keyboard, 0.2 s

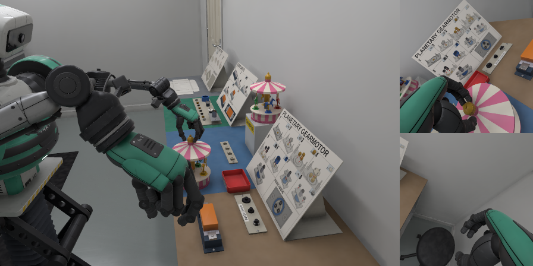R -61 302 368, -1 100 -1, 98 1 -19, 34, tips 15 22 124, 24 72 126, 6 71 125, -10 40 66, -21 39 60. L -61 517 1051, 1 100 1, -98 1 22, 27, tips 15 -26 124, 23 -68 125, 6 -68 125, -10 -40 66, -22 -39 59. Base. Camera 1512, -2 43 90, 100 4 0

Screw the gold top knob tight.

L> d1 r1 q22 x1
